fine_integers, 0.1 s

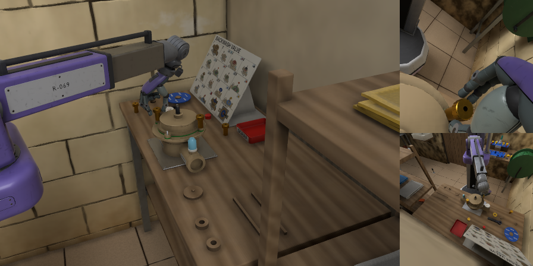R 598 228 145, 9 -3 -100, -92 38 -10, 33, tips 16 24 122, 24 72 123, 6 72 123, -8 31 78, -18 32 71. Base. Camera 89 -831 694, 48 73 -49, 83 -56 -4
59813,22841,14479,-17053,25596,-1167,3299,1552,2372,12159,2376,7168,12291,628,7174,12264,-849,3144,7843,-1834,3238,7053,0,0,0

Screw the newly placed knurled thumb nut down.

59791,22863,14579,-19869,23551,-1078,3303,1537,2369,12155,2377,7252,12292,628,7167,12267,-849,3132,7804,-1803,3231,7061,-1,14,0
